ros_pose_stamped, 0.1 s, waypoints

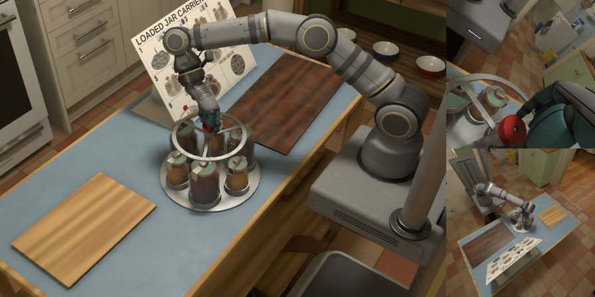R 448 217 972, 0 -1 -100, -93 36 -1, 27, tips 13 12 105, 13 67 106, 6 37 62. Base. Camera -148 986 1816, 42 -59 -69, -81 -59 0
pose: {position: {x: 0.4477, y: 0.2173, z: 0.9725}, orientation: {x: -0.565, y: 0.825, z: -0.003, w: 0.000}}
gripper: {position: 0.0270}
thumb: {thumb_x: 0.0127, thumb_y: 0.0122, thumb_z: 0.1047}
index: {index_x: 0.0128, index_y: 0.0665, index_z: 0.1059}
middle: {middle_x: 0.0055, middle_y: 0.0370, middle_z: 0.0624}
base: {forward: 0.0000, left: 0.0000, turn_left: 0.000}

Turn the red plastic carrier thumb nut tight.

pose: {position: {x: 0.4478, y: 0.2173, z: 0.9721}, orientation: {x: -0.563, y: 0.827, z: -0.003, w: 0.001}}
gripper: {position: 0.0219}
thumb: {thumb_x: 0.0127, thumb_y: 0.0172, thumb_z: 0.1047}
index: {index_x: 0.0128, index_y: 0.0606, index_z: 0.1059}
middle: {middle_x: 0.0055, middle_y: 0.0370, middle_z: 0.0625}
base: {forward: 0.0000, left: -0.0005, turn_left: 0.000}
